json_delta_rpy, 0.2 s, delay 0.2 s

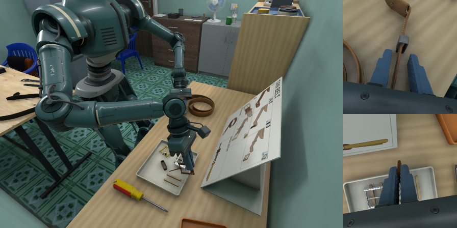R 579 -330 89, 36 -19 -91, -5 -98 18, 5. L 433 0 25, 33 -68 -66, -90 -43 0, 26. Base. Camera 650 -655 568, -30 72 -63, 92 38 -1

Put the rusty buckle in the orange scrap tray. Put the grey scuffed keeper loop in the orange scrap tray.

{"right": {"position": {"x": 19.6, "y": -39.2, "z": -2.7}, "rotation": {"roll": -11.7, "pitch": 0.4, "yaw": 14.1}, "grip": 0.00}, "left": {"grip": 0.00}}
